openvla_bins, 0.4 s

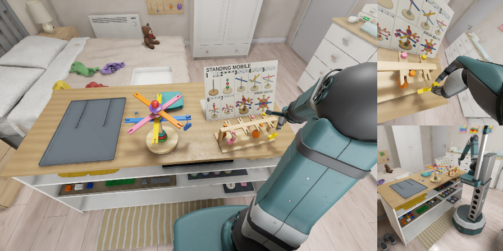R 412 -1 768, 1 62 78, 53 -67 53, 5, tips 15 30 124, 16 56 126, 6 44 69. Base. Head -6 50. Camera 1525, 0 -64 -77

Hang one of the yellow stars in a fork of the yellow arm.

105 103 77 129 124 123 0 128 128 128 128 128 128 128 128 128 128 128 128 128 128
